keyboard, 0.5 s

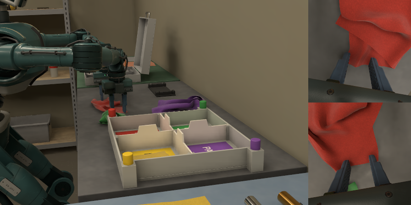R -153 387 1388, -1 100 2, 94 0 33, 36. L -223 387 1602, -1 100 0, -98 0 -20, 37. Base. Camera 401, -1 25 97, 100 4 0

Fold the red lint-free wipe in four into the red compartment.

R> w1 x10 L> x10
